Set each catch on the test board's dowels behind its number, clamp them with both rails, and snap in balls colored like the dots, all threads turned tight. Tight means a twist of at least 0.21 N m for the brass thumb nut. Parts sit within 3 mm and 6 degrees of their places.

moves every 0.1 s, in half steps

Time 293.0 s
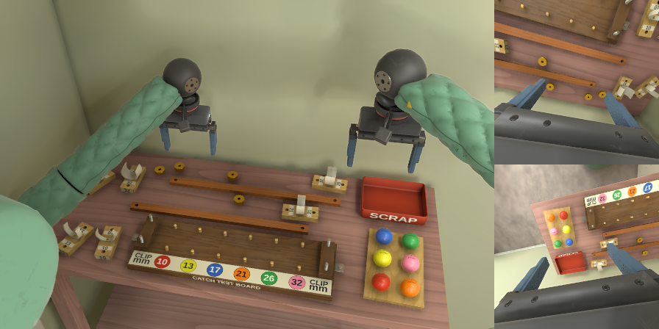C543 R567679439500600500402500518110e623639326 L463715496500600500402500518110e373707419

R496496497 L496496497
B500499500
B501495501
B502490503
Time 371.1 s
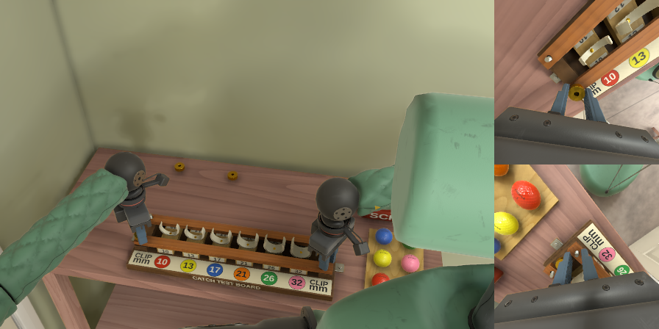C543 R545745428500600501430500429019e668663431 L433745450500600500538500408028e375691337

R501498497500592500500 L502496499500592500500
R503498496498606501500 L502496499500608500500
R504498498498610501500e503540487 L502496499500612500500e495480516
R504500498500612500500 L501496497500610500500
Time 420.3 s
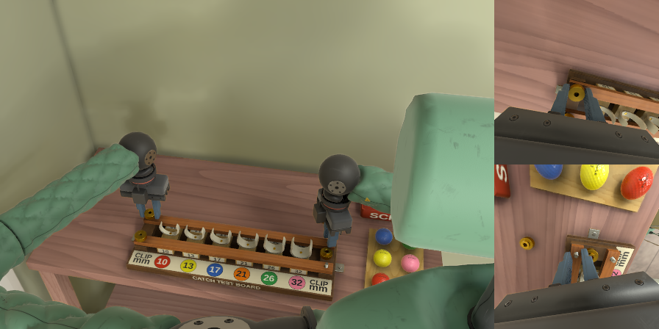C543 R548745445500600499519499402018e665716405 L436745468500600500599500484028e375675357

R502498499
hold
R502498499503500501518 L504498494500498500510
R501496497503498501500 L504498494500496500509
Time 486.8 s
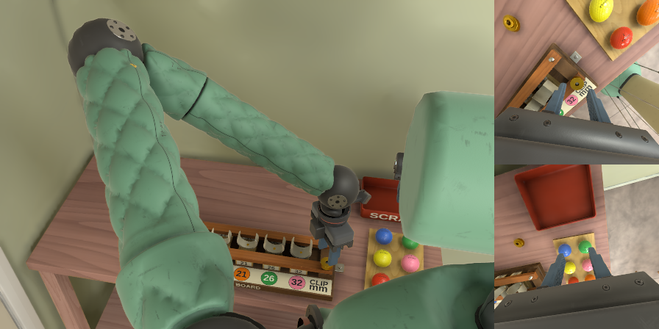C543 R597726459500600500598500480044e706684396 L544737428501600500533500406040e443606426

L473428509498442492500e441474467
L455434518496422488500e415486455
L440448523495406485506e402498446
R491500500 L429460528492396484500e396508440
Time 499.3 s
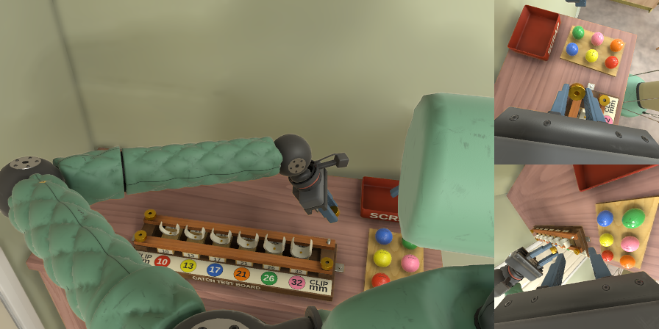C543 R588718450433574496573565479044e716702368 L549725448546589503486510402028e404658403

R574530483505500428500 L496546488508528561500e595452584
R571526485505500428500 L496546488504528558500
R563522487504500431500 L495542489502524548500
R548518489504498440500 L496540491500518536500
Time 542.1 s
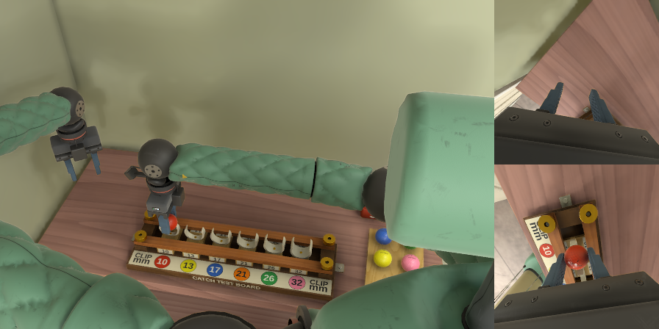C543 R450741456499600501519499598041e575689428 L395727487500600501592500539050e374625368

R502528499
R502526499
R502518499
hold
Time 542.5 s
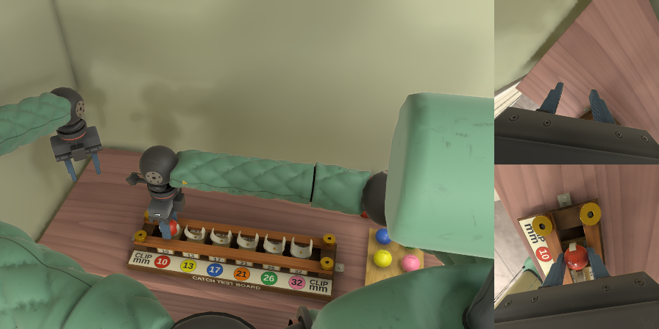C543 R450746456500600501519500598041e575691427 L395727487500600500592500539050e374625368

hold
hold
hold
R504504498500500500513
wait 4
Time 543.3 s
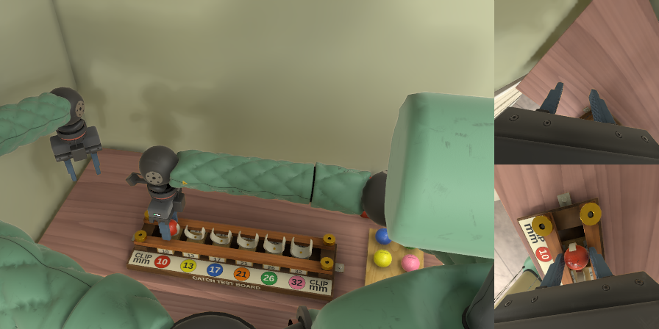C543 R450746456500600500519500598054e575691427 L395727487500600500592500539050e374625368

R501498497
R501486497
R503474496
R504458498
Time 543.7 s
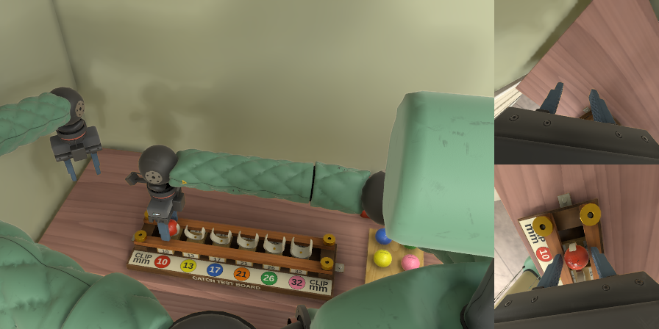C543 R450745456500600500519500598054e575690427 L395727487500600500592500539050e374625368

R504440498
R512442496
R524466495
R554488491e534514505
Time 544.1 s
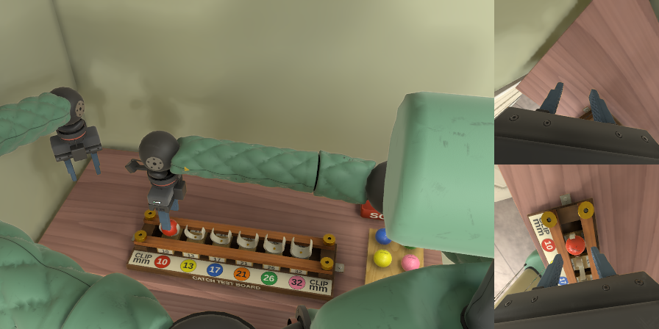C543 R453735456500600501519499598054e578686430 L395727487500600500592499539050e374625368

R589494485e571526507
R616496482
R631498480
R637500479
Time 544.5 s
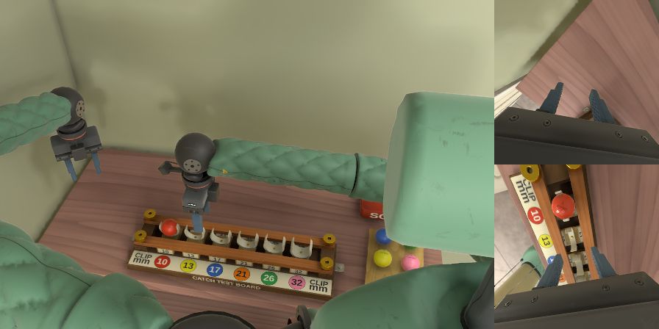C543 R475735453499600501519499598054e600691432 L395727487500600500592500539050e374625368

R634498478
R634498478e616518491
R637500479e619518483
R637500479
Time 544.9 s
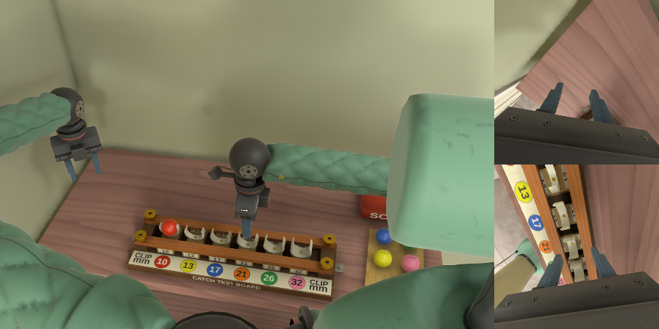C543 R500735449499600501519499598054e629695430 L395727487500600500592499539050e374626368

R637498479
R639500478
R639500478 L501496497
R637498479
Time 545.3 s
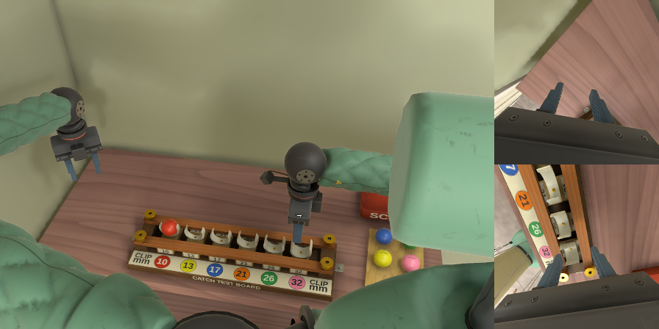C543 R529735445499600501519499598054e657694424 L395727487500600500592500539050e374626368

R635498480
R638502481
R635510480
R626524480
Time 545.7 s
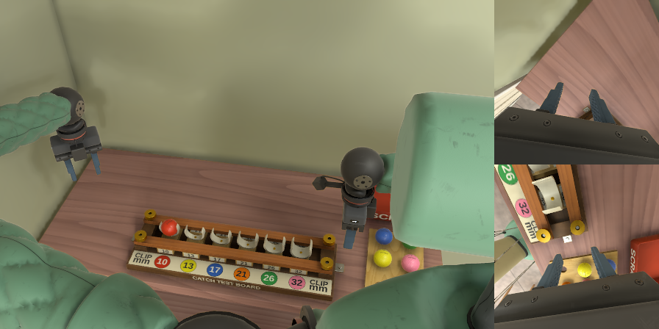C543 R562736440499600501519499598054e685690411 L395727487500600500592499539050e374626368

R612540482
R585544487
R549530491
R522516496
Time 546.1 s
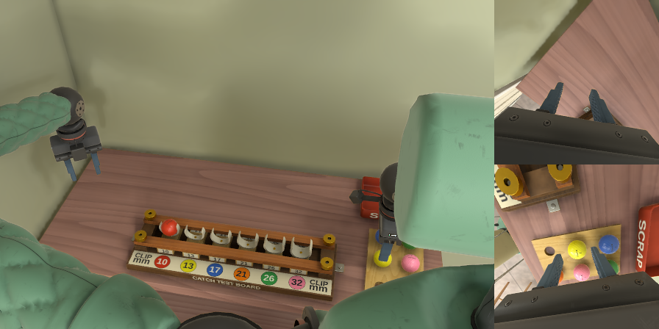C543 R580744437499600501519500598054e700688399 L395727486500600501592500539050e374626368

hold
hold
R502498499500502500500
hold
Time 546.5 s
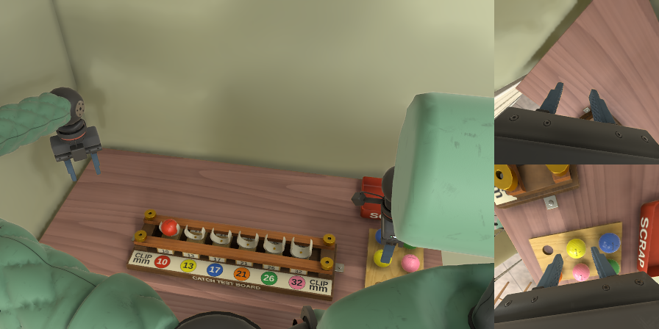C543 R580745437500600500520500598054e701688398 L395727487500600500592499539050e374626368

hold
hold
hold
R501504497500498500503
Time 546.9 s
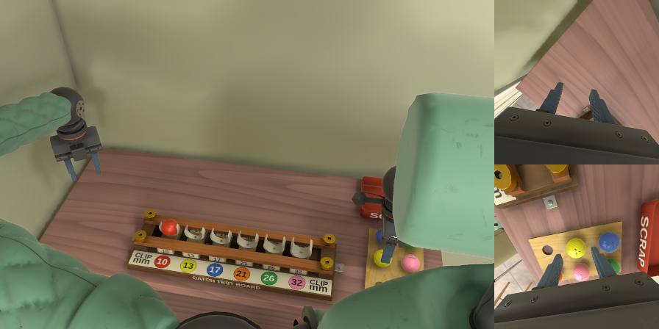C543 R581745437500600500520500598054e701688398 L395727487500600500592500539050e374626368

R500514496
R500528496
R501536497
R502532499500500500500
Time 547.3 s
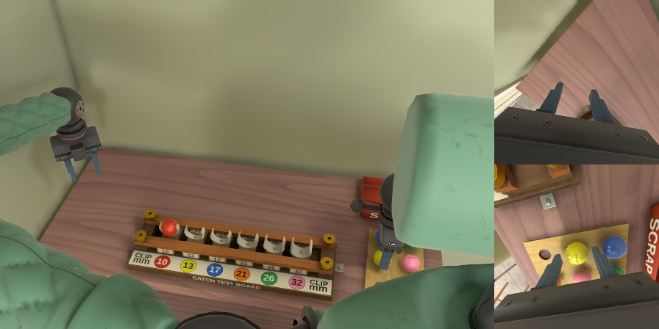C543 R580752437500600500519500598057e701690397 L395727487500600500592500539050e374626368

R503522496
R502510499
R502502499
hold
R502498499500500500476
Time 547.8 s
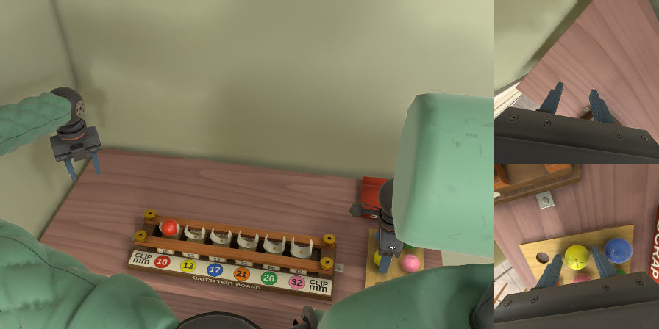C543 R580754437500600500519500598057e700692397 L395727487500600500592500539050e374626368

R502498499
hold
hold
hold
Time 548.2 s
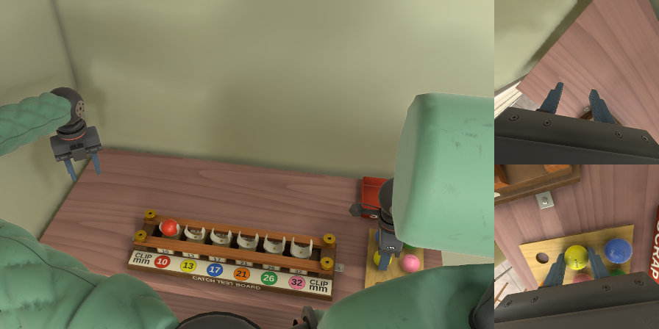C543 R580754437500600500519500598041e700692397 L395727487500600500592500539050e374626368

hold
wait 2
R501484497
R499468498
R488440499
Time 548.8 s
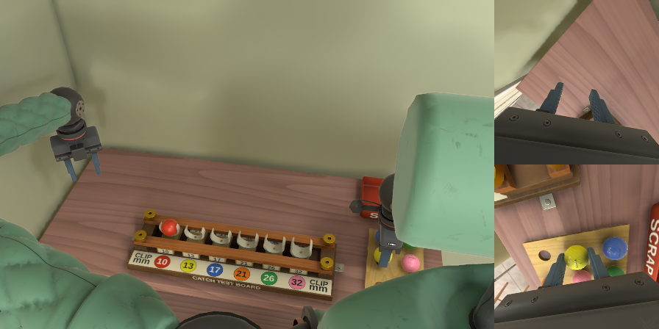C543 R580750437500600500519500598041e700691398 L395727487500600500592500539050e374626368

R470418502
R434416506
R403434512
R380460515
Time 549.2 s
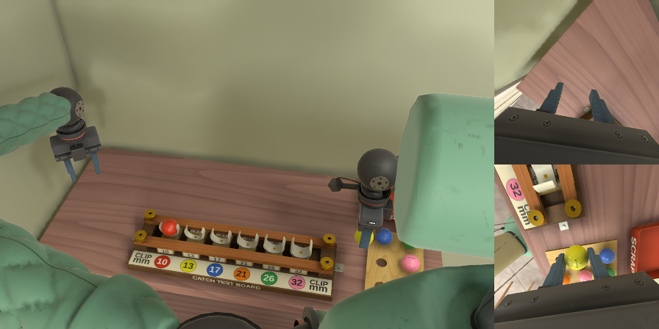C543 R564734439500600500519500598041e689689409 L395727487500600500592500539050e374626368

R371484515
R367496515
R369496516
R371496515
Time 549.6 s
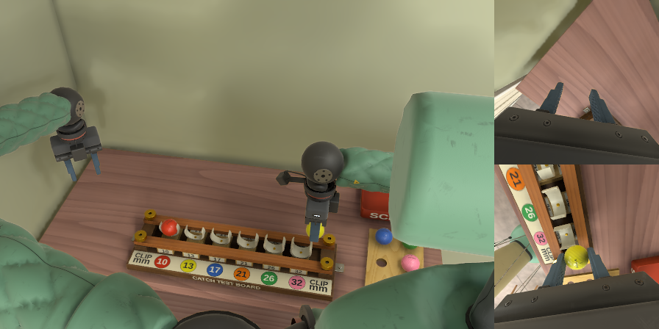C543 R535734443501600499519500598041e662693422 L395727487500600500592500539050e374626368

R371496515
R371496515
R369496516
R369498516
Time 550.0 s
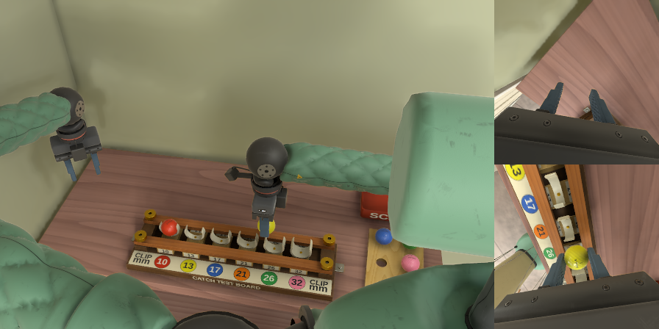C543 R506734447501600499519500598041e634694430 L395727487500600500592500539050e374626368

R369496516
R372496517e363496508
R374496516e364494500
R386496514e375488495
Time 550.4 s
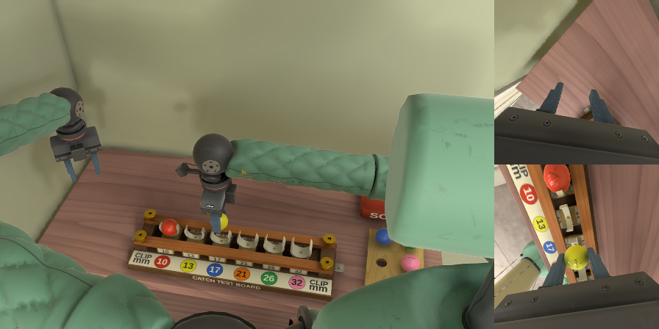C543 R478734451501600499519501598041e606692432 L395727487500600500592500539050e374626368

R403496512e389486492
R441504507
R472510503
R494514501
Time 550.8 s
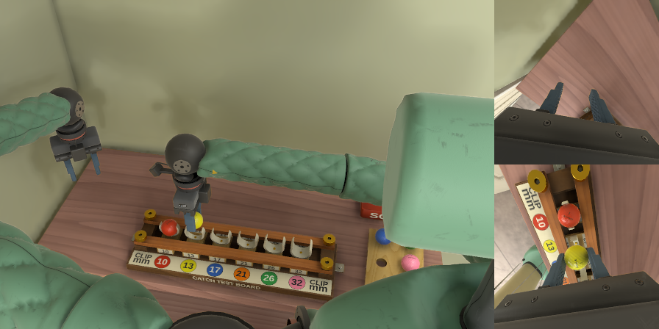C543 R466735453500600500519500598041e592690431 L395727487500600500592500539050e374625368

R502516499
hold
R502500499
hold
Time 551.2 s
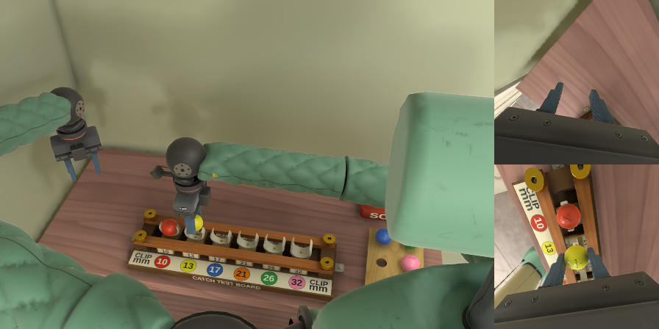C543 R466738453500600500519500598041e591691431 L395727487500600500592500539050e374625368

hold
hold
hold
hold
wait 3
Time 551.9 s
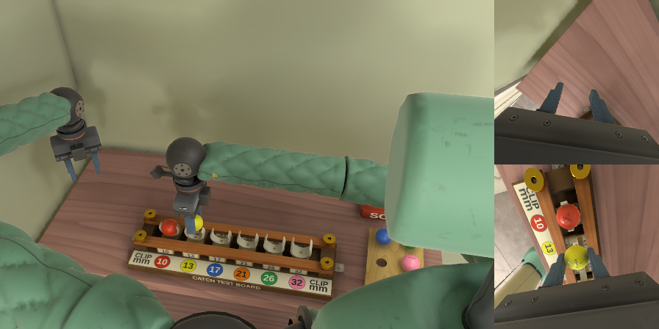C543 R466738453500600500519500598041e591691431 L395727487500600500592500539050e374625368

R503502496
R504508498
R504514498
R501516497
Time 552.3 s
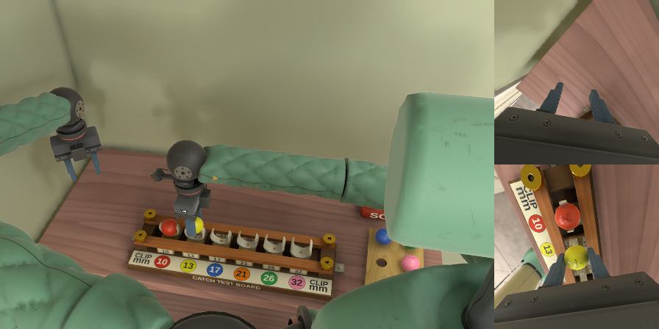C543 R466740453500600500519500598041e591692431 L395727487500600500592500539050e374625368

R503520496
R505526497
R504530498
R504528498
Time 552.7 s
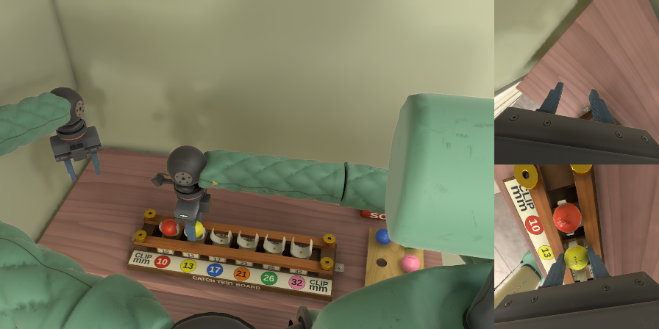C543 R466744453500600500519500598041e591694430 L395727487500600500592500539050e374626368

R505520497
hold
hold
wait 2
R504504498500500500513
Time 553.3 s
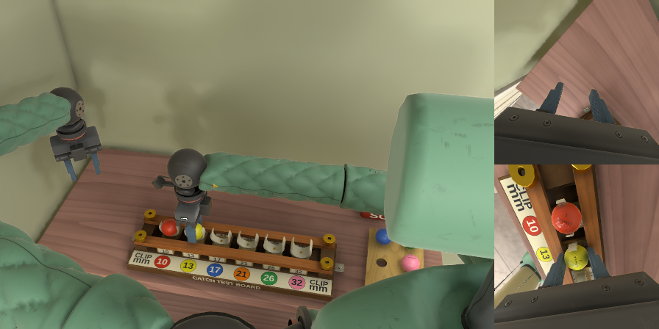C543 R466746453500600500519500598041e591694429 L395727487500600500592500539050e374626368

hold
hold
hold
R503488496
